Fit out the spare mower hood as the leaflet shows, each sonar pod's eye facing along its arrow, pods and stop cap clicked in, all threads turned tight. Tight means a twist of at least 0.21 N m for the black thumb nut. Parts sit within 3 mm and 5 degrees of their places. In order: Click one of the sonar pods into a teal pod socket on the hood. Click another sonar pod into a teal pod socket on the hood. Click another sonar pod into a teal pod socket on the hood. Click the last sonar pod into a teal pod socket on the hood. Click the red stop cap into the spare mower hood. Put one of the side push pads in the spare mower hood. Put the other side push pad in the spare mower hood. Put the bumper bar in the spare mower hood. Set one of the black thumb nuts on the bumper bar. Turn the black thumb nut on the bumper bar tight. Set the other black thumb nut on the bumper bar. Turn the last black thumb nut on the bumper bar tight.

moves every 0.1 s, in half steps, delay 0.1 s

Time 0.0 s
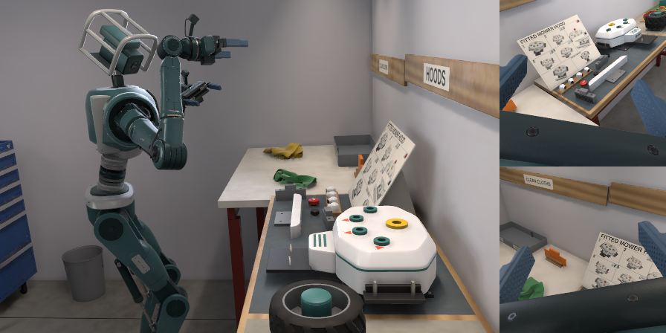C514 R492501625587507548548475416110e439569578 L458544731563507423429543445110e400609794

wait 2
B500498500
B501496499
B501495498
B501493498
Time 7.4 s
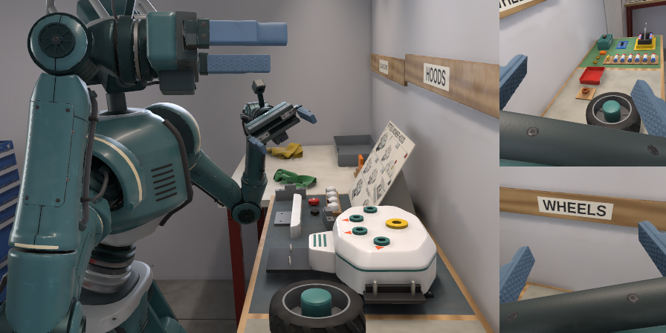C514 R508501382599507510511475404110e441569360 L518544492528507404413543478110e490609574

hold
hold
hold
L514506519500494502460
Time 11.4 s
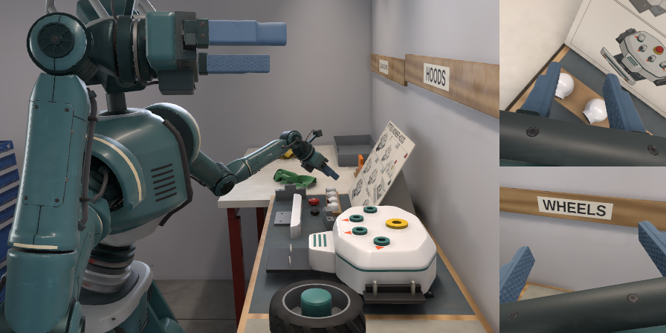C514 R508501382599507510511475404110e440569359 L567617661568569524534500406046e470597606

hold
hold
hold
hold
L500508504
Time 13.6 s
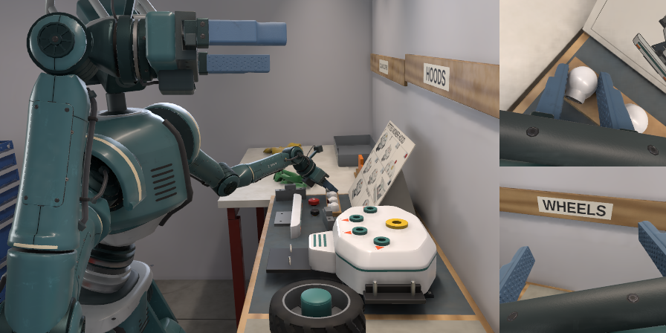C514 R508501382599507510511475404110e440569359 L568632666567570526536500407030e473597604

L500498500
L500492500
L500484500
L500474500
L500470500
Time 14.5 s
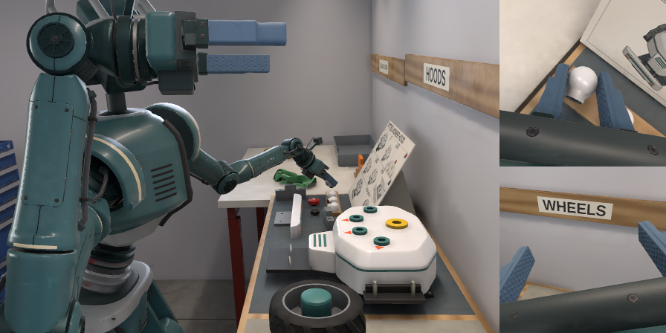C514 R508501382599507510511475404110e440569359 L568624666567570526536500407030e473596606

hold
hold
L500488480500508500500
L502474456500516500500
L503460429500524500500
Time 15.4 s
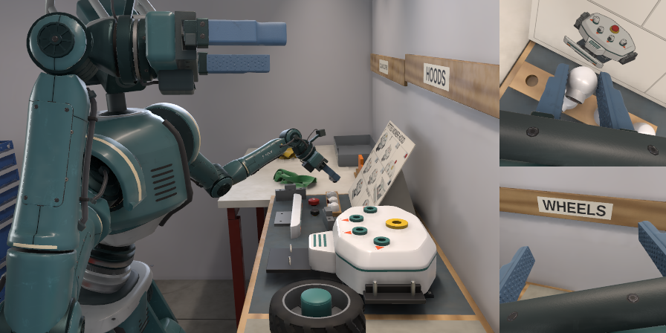C514 R508501382599507510511475404110e440569359 L568613647571570509513500401030e468599606

L502464397500536500500e498504498
L501470393498538500500e504502496
L501476393498538500500e507504493
L501482391498536500500e509506491
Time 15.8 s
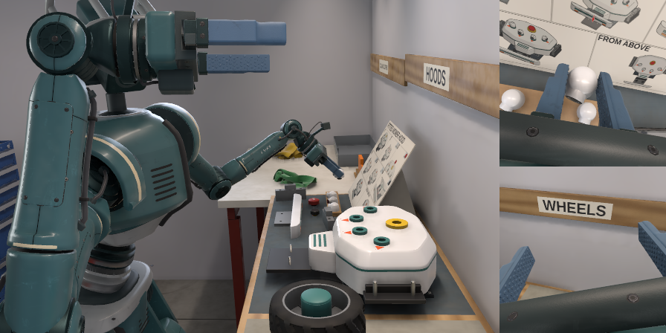C514 R508501382599507510511475404110e440569359 L568605624571570489485500401030e467600605

L499488390498536500500e511508489
L499494392500536500500e513508487
L499496392500536500500e517508486
L499496392498536500500e520506484
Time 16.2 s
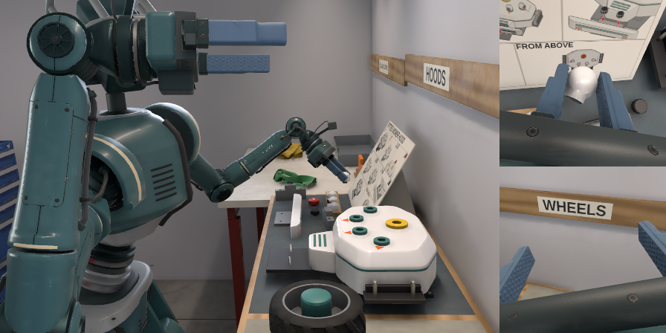C514 R508501382599507510511475404110e440569359 L568602600565570470458500409030e469602602

L497492392498536500500e524504483
L497490392500536500500e528502481
L495488394500534500500e534502478
L497484394498534500500e538500476
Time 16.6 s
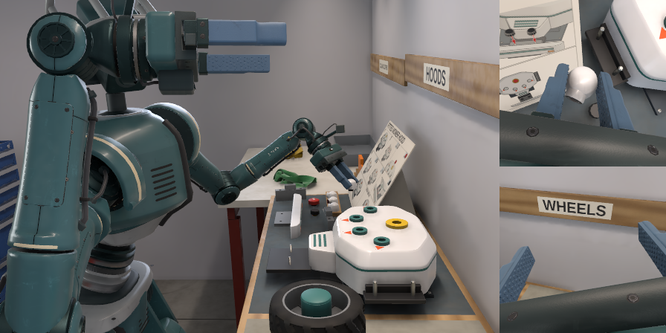C514 R508501382599507510511475404110e440569359 L568600576554570454435500424030e474602599

L497482396498536500500e544496473
L496484402498534500500e543494471
L495488410500530500500e539496470
L496496436500522500500
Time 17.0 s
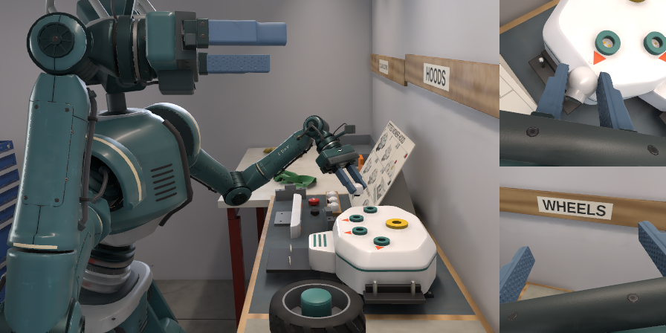C514 R508501382599507510511475404110e440569359 L567597552540570441417500444030e484602593

L498504464498512500500
L500506484
hold
L500500500500500500500
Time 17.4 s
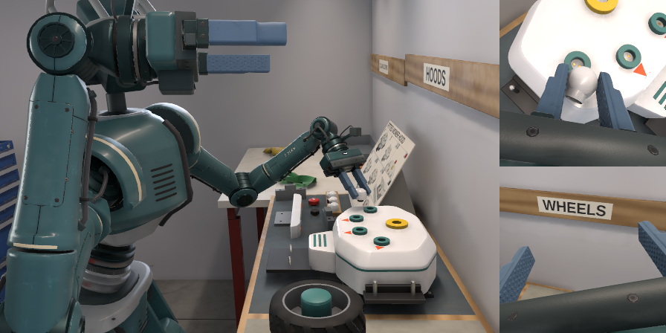C514 R508501382599507510511475404110e440569359 L567597542533569436412499453030e487602589

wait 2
L505502493
L513504485
L520504478500498500500
L521504474500496498500
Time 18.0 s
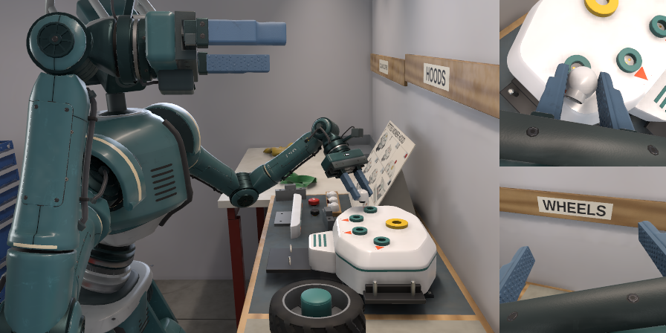C514 R508501382599507510511475404110e440569359 L568597541533569436412499453030e488602588

L514508480
L507512489
L504514496
L500516500
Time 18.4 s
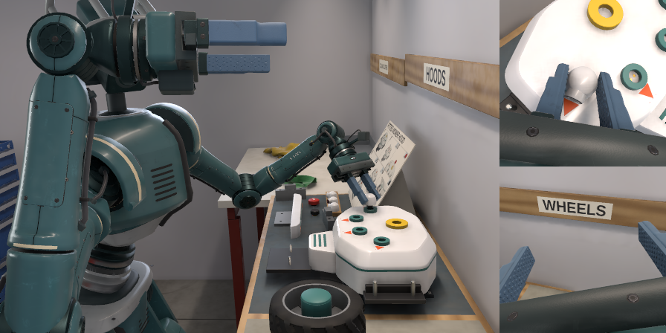C514 R508501382599507510511475404110e440569359 L571599537535569437412500452030e490602585

L498520500502500502500
L500526500502498504500
L498536502503498508500
L498550502503498512500e493512491
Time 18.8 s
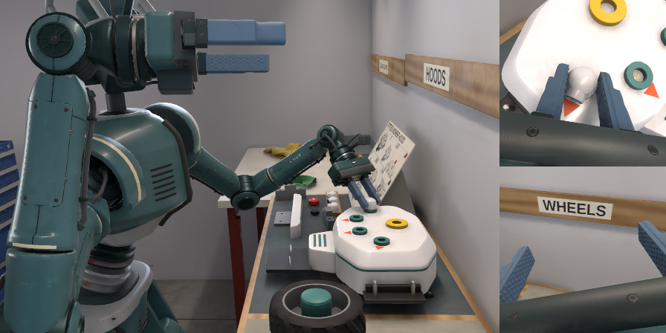C514 R507501382599507510511475404110e440569359 L571601536535569437413501451030e489603585

L498560502
L498566502508498515500
L498568502
L498566502
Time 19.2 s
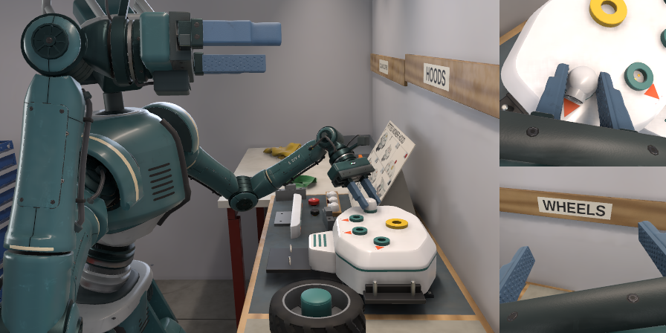C514 R506501381599507510511475404110e441570359 L571601536536568436413499451030e489604585

L498556502509500513500
L498542502509500511500
L498526502507500507500
L498510500504502504500
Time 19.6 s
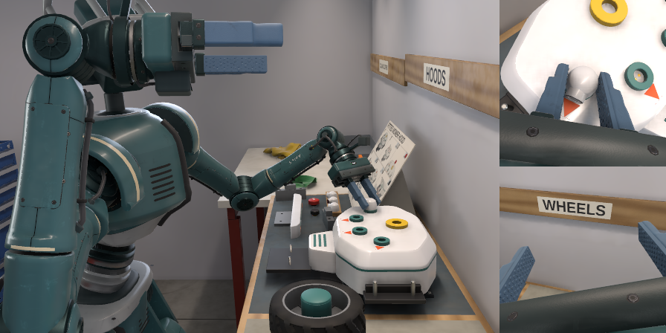C514 R507501381599507510511475404110e441570359 L571602536535569436413499451030e489604585

L498498500504502502500
L500486500502502500500
L500484500
hold
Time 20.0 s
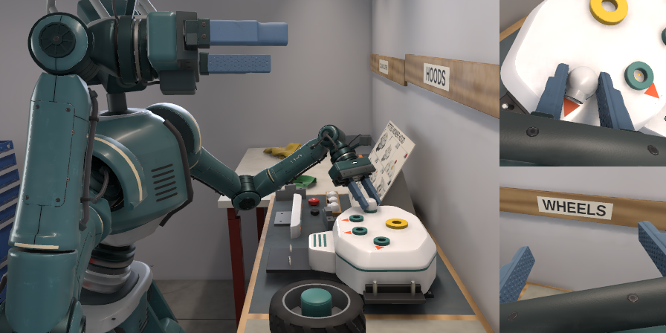C514 R508501382599507510511475404110e440569359 L571602536534570437413499452030e490603585

L498484502
hold
L498484502498500496516
hold
hold
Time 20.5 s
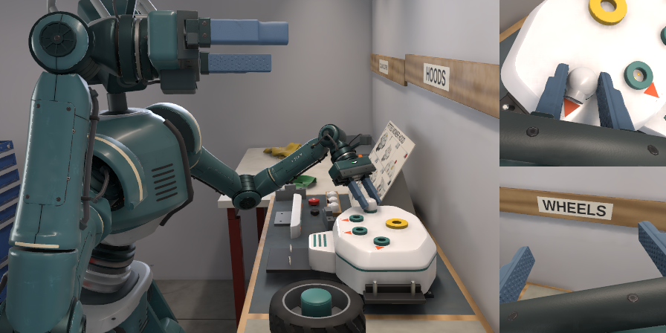C514 R508501382599507510511475404110e440569359 L572600536535569437412500452035e490602585

L500510500
L500506500
L498490498
L498476504500498502500
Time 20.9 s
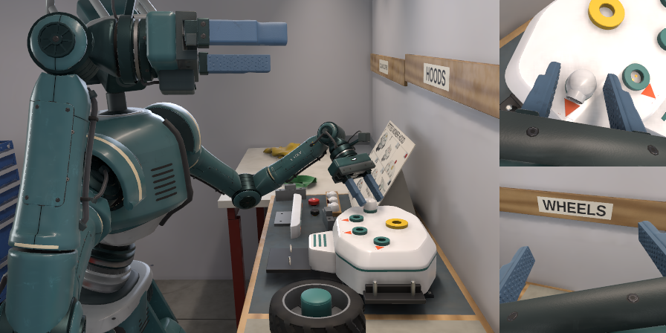C514 R508501382599507510511475404110e441569359 L571599537535569437412500452046e490602585

L499476530502492502500e501492510
L500486560500486500500e486496522
L499502585500482500500e469500533
L498516601500478500500e460502538
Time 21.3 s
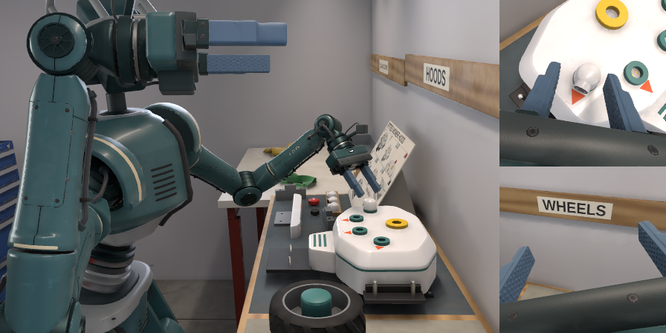C514 R508501382599507510511475404110e440569359 L571595543538570439415500447046e490601588

L496524603502476502500e457504536
L496524603502476502500e459502532
L499522605500478500500e461500530
L499524605500478500500e463498528
